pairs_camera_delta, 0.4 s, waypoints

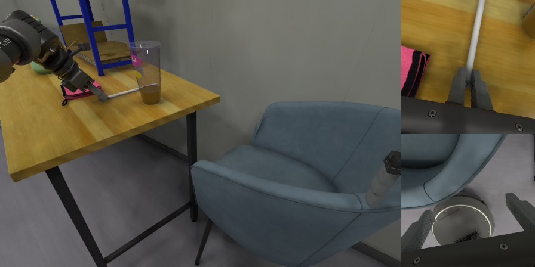R 316 109 310, 4 78 63, 92 22 -32, 110. L -325 -125 724, 44 47 76, 64 43 -63, 10. Head 5 34. Camera 1068, 0 -83 -56

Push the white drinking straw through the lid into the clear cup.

R: position x=+0 y=-7 z=-5 | L: position x=+0 y=-7 z=-5 rotation rx=+0.1 ry=-0.1 rz=+0.0 grip=-10
